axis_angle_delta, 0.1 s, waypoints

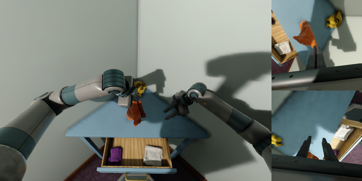R 514 -201 922, 4 38 -92, -100 -2 -5, 41. L 512 -4 1095, 38 -30 -88, 90 -10 42, 2. Base. Head 0 49. Camera 134 -1 1597, 66 0 -75, 0 -100 0

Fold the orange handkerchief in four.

right position: 0.0 0.0 0.0; rotation: -0.94 0.31 -0.15 0.5
left position: -0.1 0.0 0.0; gripper: 0.0
base: 0.0 0.1 0.0
head: -0.3 -0.1
